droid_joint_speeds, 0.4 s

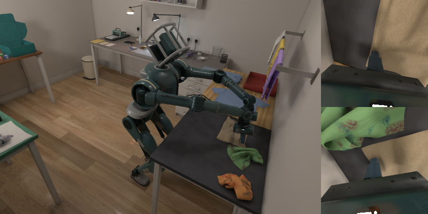R joints 95 -12 -125 33 -66 65 132, 642 18 775, 24 0 -97, -97 1 -24, 0. L joints 89 25 -98 61 85 -71 -53, 642 184 775, 24 -1 -97, -97 1 -24, 0. Torso joints 249. Base. Camera 576 -1010 1592, -39 73 -57, 86 50 6

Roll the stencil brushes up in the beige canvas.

[0.05, 0.04, -0.06, 0.14, -0.08, -0.15, 0.12, 1.00, -0.01, 0.02, 0.00, 0.04, -0.08, 0.11, 0.04, 1.00, 0.000, 0.000, 0.000, 0.000]
